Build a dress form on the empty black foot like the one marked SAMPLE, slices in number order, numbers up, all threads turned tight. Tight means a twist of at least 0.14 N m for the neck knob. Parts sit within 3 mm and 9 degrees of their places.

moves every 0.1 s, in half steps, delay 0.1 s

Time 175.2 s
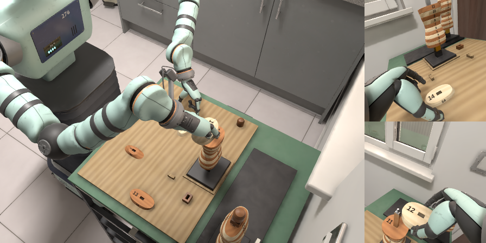C555 R513666359525589538583500444030t512510605i512568605m506537553e422670355 L504730421473589463418499558044t513500605i512422605m506463562e503668521

hold
hold
R502498509 Lt500495500i500504500
R508498518
R516496530502498500500 Li500504500
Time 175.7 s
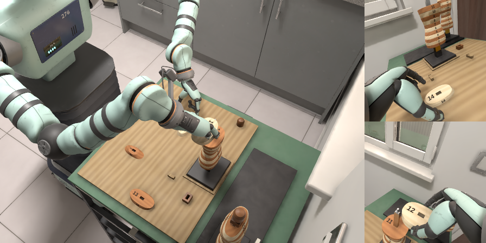C555 R514666360525589538583500445030t512510605i512568605m506537553e422670355 L503730420473589463418499558043t513499605i512423605m506463562e503668521

R521496540 Lt500496500i500503500
R523500542 Li501504500
R518504535 Lt500499500i500501500
R511510521 Lt500498500i500503500
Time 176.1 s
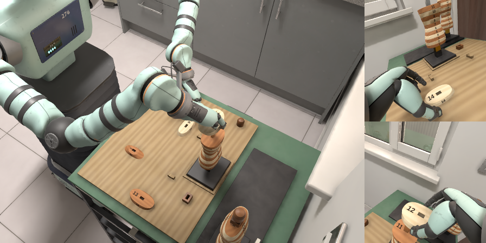C555 R519666367524589539584501445030t512510605i512568605m506537553e426669359 L503730421473589463418499558036t513494605i513428605m506463562e503668521

R504516511 Lt500491500i500509500m500500498
R499522504 Lt500499500i500499500m500500501
R496528501 Lt500501500i500497500
R496540499
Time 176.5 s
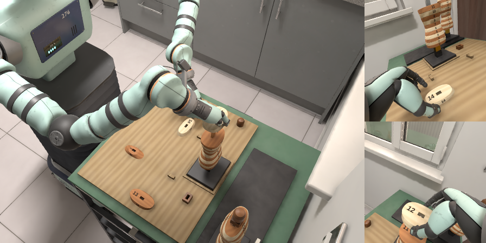C555 R521671371524589539584501445030t512510605i512568605m506537553e427670361 L503730421473589463418499558027t513489605i513434606m506463561e503668521

R498554500 Lt500503500
R498560500
R498556500
R498536500
